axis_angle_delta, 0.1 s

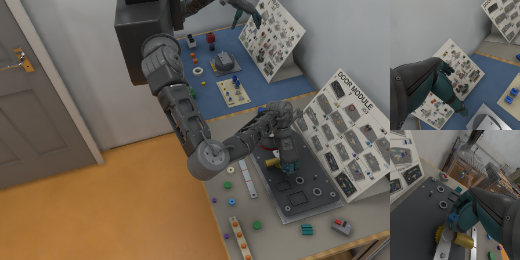R 442 -425 88, 2 -1 -100, 9 -100 1, 29, tips 15 25 124, 24 69 126, 6 69 126, -10 40 66. L 417 252 254, 0 -1 -100, -98 20 -1, 96, tips 15 12 123, 21 -106 124, 4 -106 125, -13 -107 122. Base. Camera 109 -1035 1097, 1 64 -77, 99 -10 -8

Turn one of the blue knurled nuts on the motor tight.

right position: -0.2 0.0 0.2; rotation: 0.00 0.00 1.00 28.9; gripper: 3.0; thumb: 0.0 0.0 0.0; index: 0.0 0.0 0.0; middle: 0.0 0.0 0.0; ring: 0.0 0.0 -0.1
left position: 0.0 0.0 0.0
